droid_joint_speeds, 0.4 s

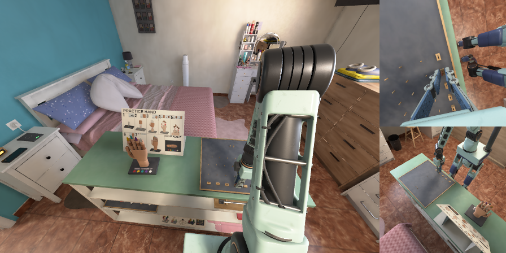R joints -1 31 -18 133 27 20 51, 361 -90 865, -1 0 -100, -100 1 1, 16. Torso joints 399. Base. Camera 5 142 1544, 76 6 -65, 8 -100 0

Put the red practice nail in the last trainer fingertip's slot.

[-0.01, 0.01, -0.01, -0.01, 0.04, 0.02, -0.04, 1.00, -0.001, 0.000, 0.000, 0.000]
